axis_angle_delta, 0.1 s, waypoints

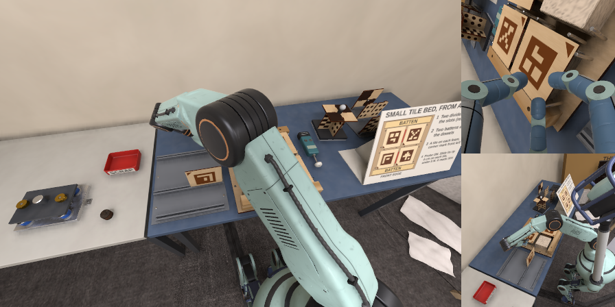R 479 117 124, -7 -80 -59, 10 58 -81, 27, tips 0 -22 147, 19 11 147, -19 11 146. Base. Head -12 53. Camera 49 195 627, 60 -12 -79, -20 -98 0

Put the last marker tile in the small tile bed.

position: -0.9 1.0 2.3; rotation: 0.54 -0.65 -0.53 7.5; gripper: 2.8; thumb: 0.0 -0.1 0.0; index: 0.0 0.0 0.0; middle: 0.0 0.0 0.0
base: 0.0 0.0 0.0
head: -0.2 0.0
